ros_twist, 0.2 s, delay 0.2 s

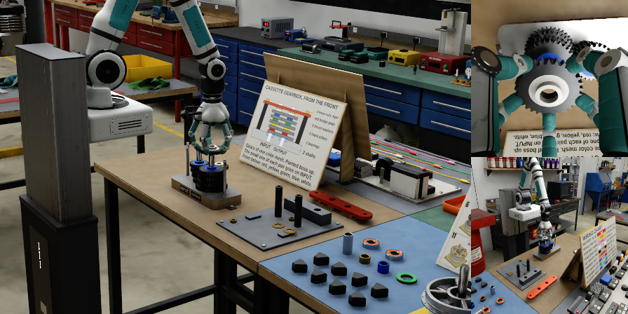R 395 -66 163, 0 0 -100, 84 54 0, 66, tips 0 -42 146, 39 -13 146, 24 33 146, -24 33 146, -40 -13 146. Base. Camera -803 -1834 817, 56 77 -31, 81 -59 2

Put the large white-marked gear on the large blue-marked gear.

twist: {linear: {x: -0.002, y: 0.002, z: -0.024}, angular: {x: 0.00, y: 0.00, z: 0.00}}
gripper: {position: 0.052}
thumb: {thumb_x: 0.000, thumb_y: 0.000, thumb_z: 0.000}
index: {index_x: 0.000, index_y: 0.000, index_z: 0.000}
middle: {middle_x: 0.000, middle_y: 0.000, middle_z: 0.000}
ring: {ring_x: 0.000, ring_y: 0.000, ring_z: 0.000}
little: {little_x: 0.000, little_y: 0.000, little_z: 0.000}
cmd_vel: {linear: {x: 0.000, y: 0.000}, angular: {z: 0.00}}
